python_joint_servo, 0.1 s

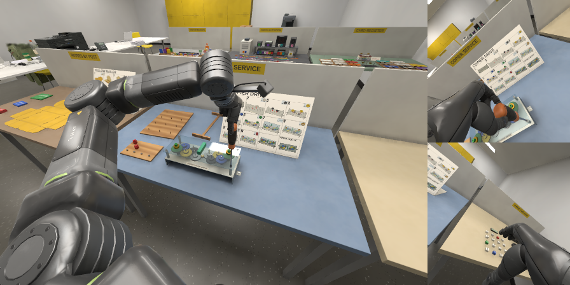R joints -31 64 47 131 58 -53 23, 405 -412 222, 42 2 -91, 91 4 42, 96, tips 15 -12 123, 21 106 124, 4 106 125, -13 107 122, -28 104 102. L joints 107 61 -84 119 70 -92 72, 461 268 291, 0 -1 -100, -96 -28 0, 12, tips 16 -26 124, 16 -61 125, 7 -45 62, -11 -43 56, -22 -42 51. Torso joints 288. Base. Head 37 38. Camera 80 51 588, 60 47 -64, 60 -80 -3
right.servo_j([-0.547, 1.110, 0.814, 2.292, 1.013, -0.921, 0.394])
right.gripper.move(0.096)
right.move_thumb(0.015, -0.012, 0.123)
right.move_index(0.021, 0.106, 0.124)
right.move_middle(0.004, 0.106, 0.125)
right.move_ring(-0.013, 0.107, 0.122)
right.move_little(-0.028, 0.104, 0.102)
left.servo_j([1.875, 1.063, -1.474, 2.071, 1.223, -1.599, 1.252])
left.gripper.move(0.012)
left.move_thumb(0.016, -0.026, 0.124)
left.move_index(0.016, -0.061, 0.125)
left.move_middle(0.007, -0.045, 0.062)
left.move_ring(-0.011, -0.043, 0.056)
left.move_little(-0.022, -0.042, 0.051)
torso.move(0.288)
base.move(0.000, 0.000, 0.000)
head.move(0.645, 0.662)

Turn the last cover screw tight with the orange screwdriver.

right.servo_j([-0.547, 1.109, 0.814, 2.295, 1.010, -0.922, 0.396])
left.servo_j([1.892, 1.074, -1.503, 2.072, 1.234, -1.562, 1.208])
left.gripper.move(0.000)
left.move_thumb(0.017, -0.036, 0.122)
left.move_index(0.017, -0.052, 0.123)
left.move_ring(-0.011, -0.043, 0.055)
